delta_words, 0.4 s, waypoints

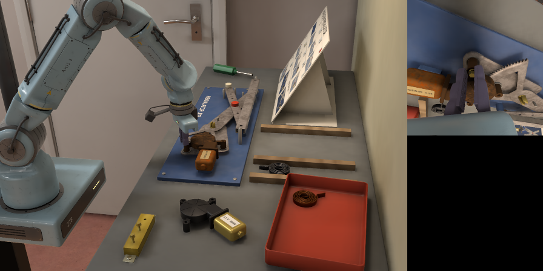R -86 673 1300, 0 100 0, -37 0 93, 12. Base. Camera 727, -2 46 89, 100 4 0

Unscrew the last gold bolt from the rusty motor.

R right 5 away 4 cw 50 B500500500
